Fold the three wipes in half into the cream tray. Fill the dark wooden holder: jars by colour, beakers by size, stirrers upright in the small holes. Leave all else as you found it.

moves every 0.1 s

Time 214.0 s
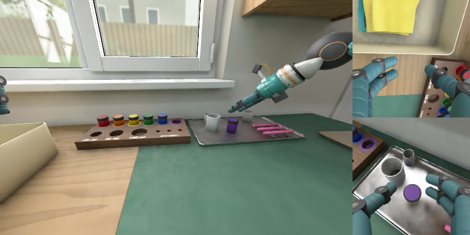C522 R558532354454571554576500565045t500469646i512531646m488530647e631484265 L418518296497598517478483596042t500530645i512471647m488471647e377446227 E488522

hold
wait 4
R499500500
hold
hold
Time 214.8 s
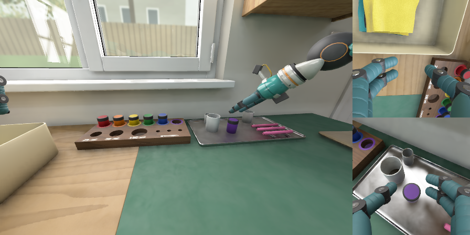C522 R558532354454571554576500564045t500469646i512531646m488530647e631484264 L418518296497598517478483596042t500530645i512471647m488471647e377446227 E488522

hold
R500501500
R500503500
R500507500
R499510500
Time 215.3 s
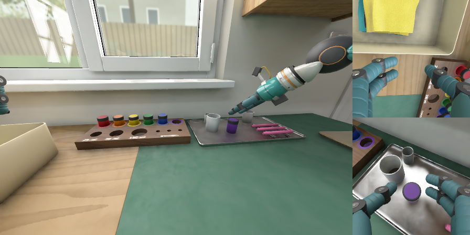C522 R558534354454571554576500564045t500469646i512531646m488530647e631485264 L418518296497598517478483596042t500530645i512471647m488471647e377446227 E488522

R499512500
R500513500
R500513499
R500513499
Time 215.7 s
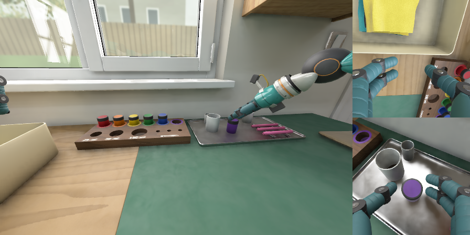C522 R558540354454571554576500564045t500469646i512531646m488530647e630488264 L418518296497598517478483596042t500530645i512471647m488471647e377446227 E488522

R500512500
R500511500
R500510500
R500509500
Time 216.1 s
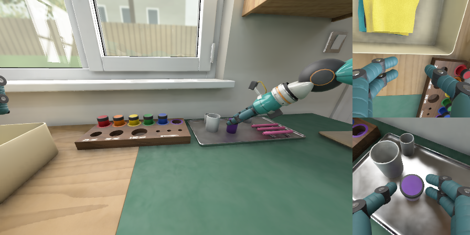C522 R558545354454571554576500564045t500469646i512531646m488530647e630491264 L418518296497598517478483596042t500530645i512471647m488471647e377446227 E488522

R500507500
R500504500
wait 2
R500500500t500504500i500496500m500496500
Rt500505500i500495500m500495500
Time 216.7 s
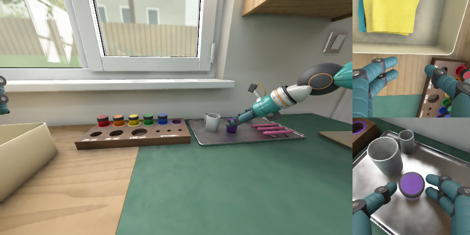C522 R558546354454571554576500564044t500469646i512530646m488530647e629492264 L418518296497598517478483596042t500530645i512471647m488471647e377446227 E488522

Rt500505500m500495500
Rt500505500i500495500m500495500
Rt500505500i500495500m500495500
Rt500501500i500500501m500495500
Rt500503499i500498499m500498499
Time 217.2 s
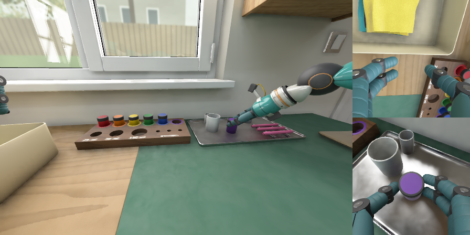C522 R558546354454571554576500564034t500474646i512526647m488524647e629492264 L418518296497598517478483596042t500530645i512471647m488471647e377446227 E488522

Rt500507498i500496499m500496499
Rt500510497i500493498m500494498
hold
Rt500510497i500493498m500492498
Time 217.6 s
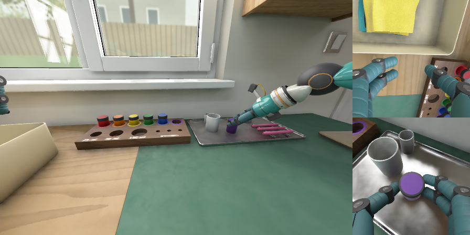C522 R558546354454571554576500564032t500475645i512525647m488524647e629492264 L418518296497598517478483596042t500530645i512471647m488471647e377446227 E488522

hold
Ri500492498
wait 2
R500498500
R500496500
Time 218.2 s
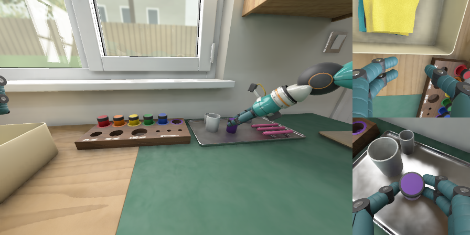C522 R558546354454571554576500564032t500475645i512525647m488524647e629492264 L418518296497598517478483596042t500530645i512471647m488471647e377446227 E488522

R500492500
R500488500
R500484500
R500481500
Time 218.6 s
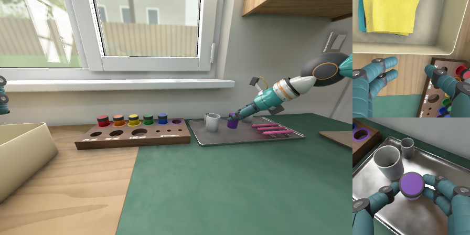C522 R558540354454571554577500564032t500475645i512525647m488524647e630489264 L418518296497598517478483596042t500530645i512471647m488471647e377446227 E488522

R500479500
R500479501
R498479501e501487502
R496480500500499500500
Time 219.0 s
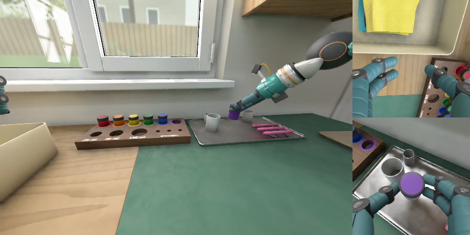C522 R557530354454571554576500564032t500475645i512525647m488524647e631484265 L418518296497598517478483596042t500530645i512471647m488471647e377446227 E488522

R491481501
R485484502500498500500
R477487502500497500500
R471491502500496500500
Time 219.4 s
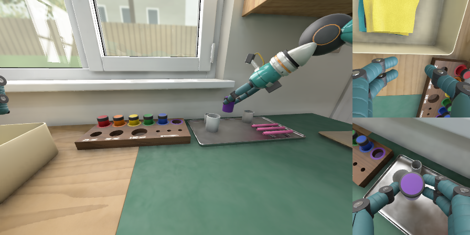C522 R549524354453571552574500567032t500475645i512525647m488524647e628483268 L418518296497598517478483596042t500530645i512471647m488471647e377446227 E488522

R466495501500494500500
R464499501500493500500
R462504501500494500500
R461507502500494500500
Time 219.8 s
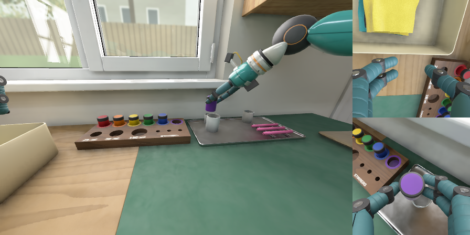C522 R533525355448571547567500574032t500475645i512525647m488524647e620488276 L418518296497598517478483596042t500530645i512471647m488471647e377446227 E488522

R463510504500494500500
R465511506501494500500
R467513507501495500500e475510516
R469514508500496500500e476509514
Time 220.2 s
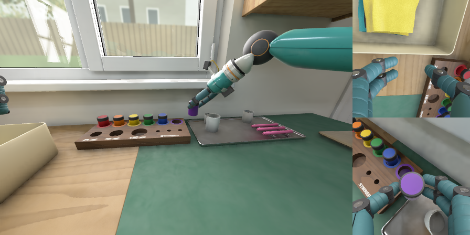C522 R518530358444571543561500579032t500475645i512525647m488524647e609494284 L418518296497598517478483596042t500530645i512471647m488471647e377446227 E488522

R473513508e477509512
R477512507500498500500e480508509
R482510507
R486508507
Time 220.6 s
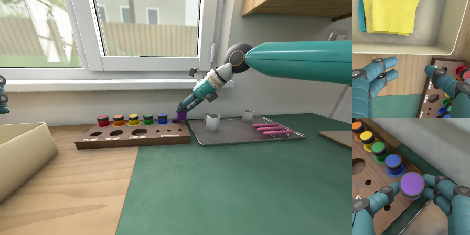C522 R508535361443571541559500581032t500475645i512525647m488524647e599497289 L418518296497598517478482596042t500530645i512471647m488471647e377446227 E488522

R489507506
R491506505
R493504505
R494503504
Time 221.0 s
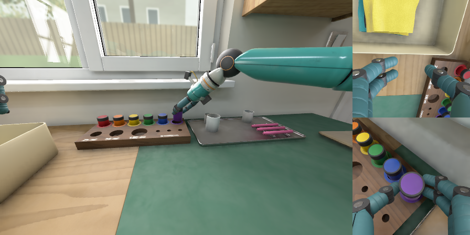C522 R505537363443571541559500581032t500475645i512525647m488524647e594499290 L418518296497598517478483596042t500530645i512471647m488471647e377446227 E488522

R496502503
R497501502
hold
hold
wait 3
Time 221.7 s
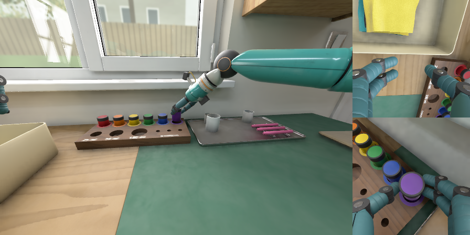C522 R503538364443571541559500581032t500475645i512525647m488524647e593499291 L418518296497598517478483596042t500530645i512471647m488471647e377446227 E488522

R501501500500499500500
hold
R501500500
hold
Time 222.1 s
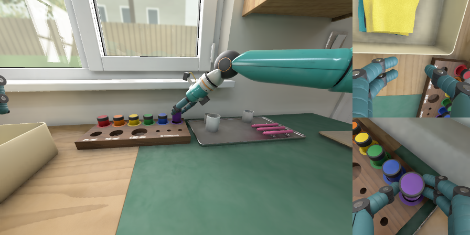C522 R504538364443571541558500581032t500475645i512525647m488524647e593499291 L418518296497598517478483596042t500530645i512471647m488471647e377446227 E488522

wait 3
R500501499
R499502499
R499503499
R500503499
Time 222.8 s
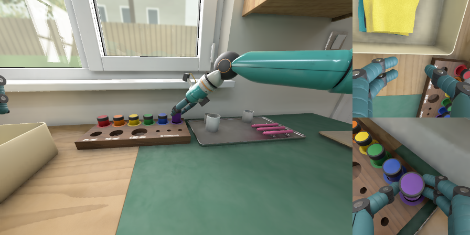C522 R503539364443571541558500581032t500475645i512525647m488524647e593500291 L418518296497598517478483596042t500530645i512471647m488471647e377446227 E488522

R500504499501500500500
R500504500
R500504500
R500504500
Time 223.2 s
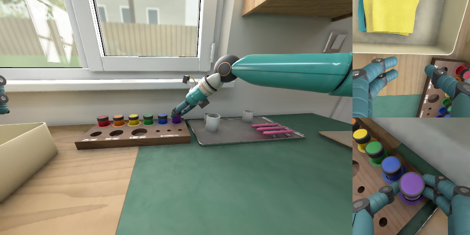C522 R504541364443571542558499581032t500475645i512525647m488524647e593500290 L418518296497598517478483596042t500530645i512471647m488471647e377446227 E488522

R500504500
R500504500
R500504500
R500504500
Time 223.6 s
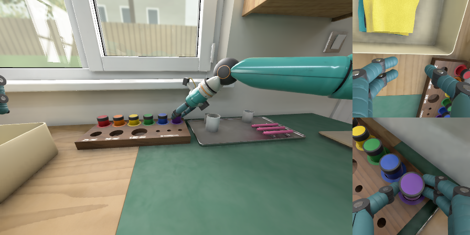C522 R504542364443571542558499581032t500475645i512525647m488524647e593501290 L418518296497598517478483596042t500530645i512471647m488471647e377446227 E488522

R500504500t500508498
R500503500
R500502500
hold
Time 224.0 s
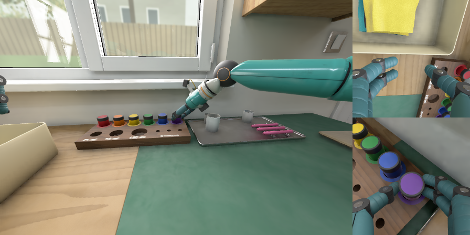C522 R504544364443571542558500581032t500475645i512525647m488524647e593502290 L418518296497598517478483596042t500530645i512471647m488471647e377446227 E488522

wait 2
Rt500504499i500496499m500496499
Rt500501500i500499500m500499500
Rt500498500i500502500m500502500
Rt500497500i500503500m500503500
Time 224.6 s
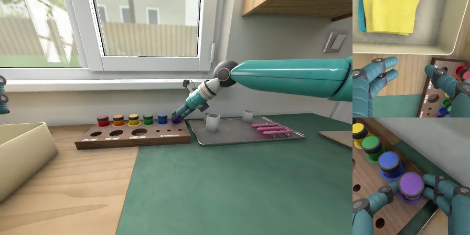C522 R504544364443571542558500581035t500473646i512526647m488525647e593502290 L418518296497598517478483596042t500530645i512471647m488471647e377446227 E488522

Rt500496500i500504500m500504500
Rt500496500i500505500m500505500
Ri500503500
hold
hold
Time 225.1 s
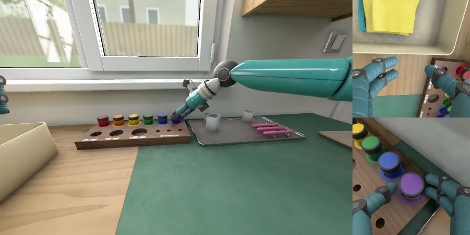C522 R504544364443571542558499581044t500469646i512530647m488531647e593502290 L418518296497598517478483596042t500530645i512471647m488471647e377446227 E488522

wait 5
R500499500t500501500i500499500m500498500
R500497500
R500494500
R500491500
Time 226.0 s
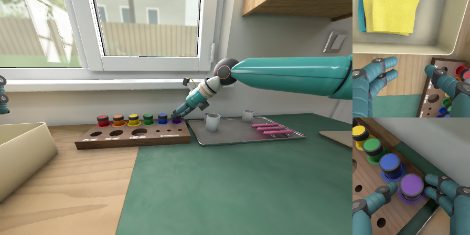C522 R504542364443571542558499581043t500470646i512530647m488529647e593502290 L418518296497598517478483596042t500530645i512471647m488471647e377446227 E488522

R500488500
R500487500
R500486500
R501485500500501500500
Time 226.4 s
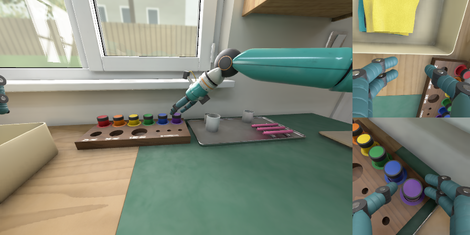C522 R504536363443571542558500581042t500470646i512529647m488529647e593499291 L418518296497598517478483596042t500530645i512471647m488471647e377446227 E488522

R504484499500503500500
R508486498499505500500
R512489498500507500500e511492498
R515492500500509500500e512493496
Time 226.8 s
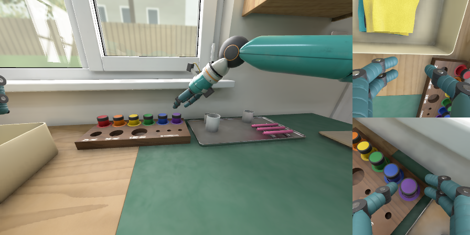C522 R508530363447571547565499576042t500470646i512529647m488529647e597496290 L418518296497598517478483596042t500530645i512471647m488471647e377446227 E488522

R517495501500512500500e511497495
R519497503500514500500e510500495
R519500505499515500500e507501496
R519500507500516500500e505501497
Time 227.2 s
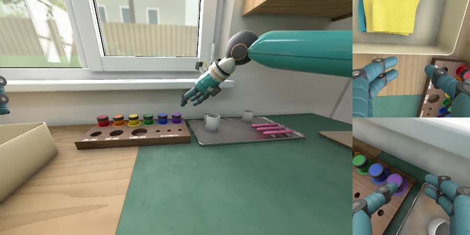C522 R516529365458571557580500560042t500470646i512529647m488529647e601495289 L418518296497598517478483596042t500530645i512471647m488471647e377446227 E488522

R519500507500516500500
R519501507500515500500
R518499508500515500500
R518500508500516500500
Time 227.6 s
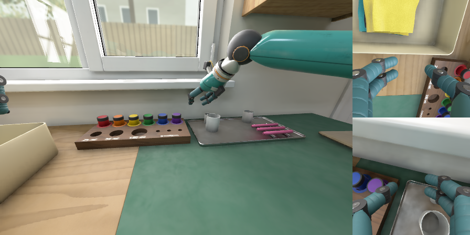C522 R525529368472571565592500539042t500470646i512529647m488529647e602496288 L418518296497598517478483596042t500530645i512471647m488471647e377446227 E488522

R518501507500516500500
R518502507500515500500
R518504507500514500500
R518507507500512500500
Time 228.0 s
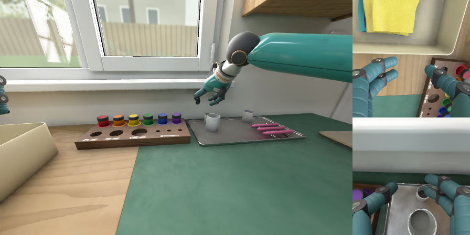C522 R533530372487571570598500518042t500470646i512529647m488529647e601498287 L418518296497598517478483596042t500530645i512471647m488471647e377446227 E488522

R516508506500510500500e500501500
R512507504500508500500
R508505503500505500500
R505504501
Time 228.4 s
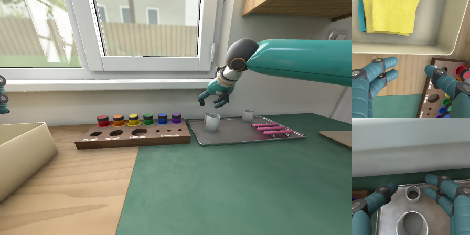C522 R538533373494571571600501508042t500470646i512529647m488529647e601499287 L418518296497598517478483596042t500530645i512471647m488471647e377446227 E488522

R503502501500501500500
R501501500
hold
hold
R500501500
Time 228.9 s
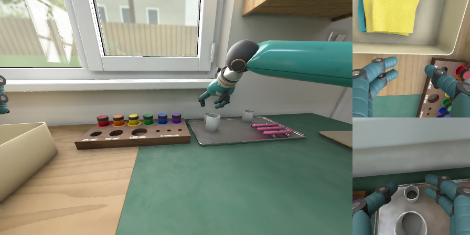C522 R539534373495571571600500507042t500470646i512529647m488529647e601499287 L418518296497598517478483596042t500530645i512471647m488471647e377446227 E488522

R499504500
R499507500
R499510499
R499513499
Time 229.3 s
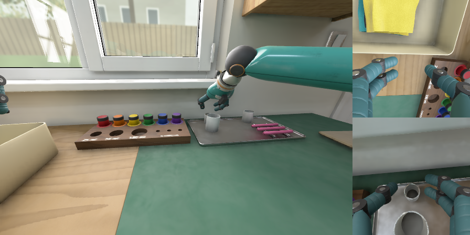C522 R539537373495571571600500507042t500470646i512529647m488529647e600501287 L418518296497598517478483596042t500530645i512471647m488471647e377446227 E488522

R499514499
R500513499
R500512499
R500513500
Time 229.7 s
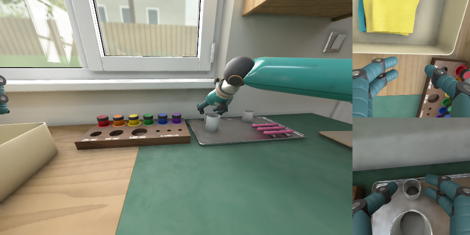C522 R538543373495571571600500507042t500470646i512529647m488529647e600504285 L418518296497598517478483596042t500530645i512471647m488471647e377446227 E488522

R500512500
R500510500
R500508500e499500500
R500507500
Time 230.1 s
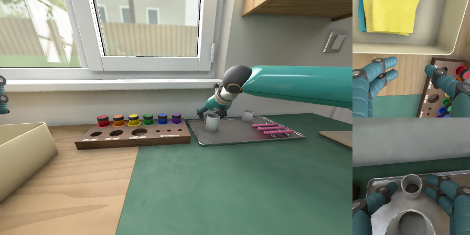C522 R538547373495571571600500507042t500470646i512529647m488529647e599506285 L418518296497598517478482596042t500530645i512471647m488471647e377446227 E488522

hold
R500503500
hold
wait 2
Rt500506500i500495500m500494500
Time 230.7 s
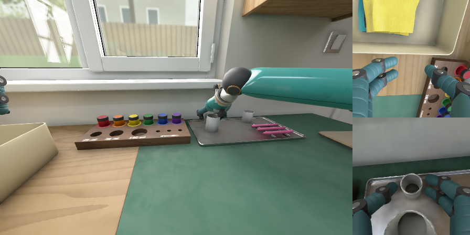C522 R538548373495571571600500507042t500470646i512529647m488529647e599506285 L418518296497598517478483596042t500530645i512471647m488471647e377446227 E488522

hold
Rt500506500i500495500m500494500
Rt500506500i500495500m500494500
Rt500506500i500495500m500494500
